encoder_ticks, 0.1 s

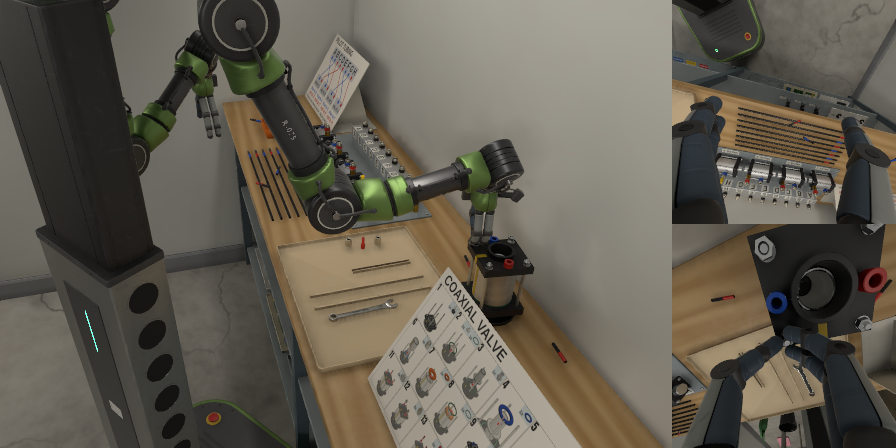R joints 39 17 87 39 -93 107, 515 -482 1044, -1 -1 -100, -77 -64 1, 0, tips 0 -10 145, 12 8 146, -12 8 146. L joints 7 -6 131 -34 -99 -135, 414 319 1136, 0 0 -100, 42 91 0, 126, tips 0 75 145, 12 -74 147, -12 -74 147. Torso joints 830. Base. Camera -518 -900 1780, 65 52 -55, 63 -78 1
2488,2240,3037,2487,985,3271,0,0,-10,145,12,8,146,-12,8,146,2125,1984,3533,1666,920,513,126,0,75,145,12,-74,147,-12,-74,147,830,0,0,2048

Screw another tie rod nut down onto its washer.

2449,2177,3124,2300,1221,3697,0,0,-9,146,12,8,147,-12,9,147,2124,1986,3531,1665,919,514,126,0,75,145,12,-74,147,-12,-74,147,830,0,0,2048
